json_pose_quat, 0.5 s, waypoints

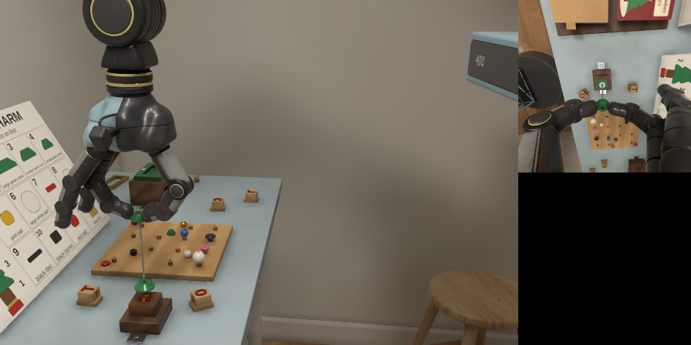R 684 103 971, 3 0 -100, 98 -19 3, 15, tips 0 -23 159, 30 97 175, 0 15 160, -30 98 175. Base. Camera 482 778 1261, 4 -95 -31, -100 -4 0
{"arm": {"position": [0.684, 0.103, 0.971], "rotation": [0.009, 0.771, 0.637, 0.009], "gripper": 0.015, "thumb": [0.000, -0.023, 0.159], "index": [0.030, 0.097, 0.175], "middle": [0.000, 0.015, 0.160], "ring": [-0.030, 0.098, 0.175]}, "base": [0.000, 0.000, 0.000]}

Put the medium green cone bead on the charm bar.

{"arm": {"position": [0.684, 0.103, 0.964], "gripper": 0.001, "thumb": [0.000, -0.019, 0.157], "index": [0.030, 0.098, 0.175], "middle": [0.000, 0.009, 0.158]}}
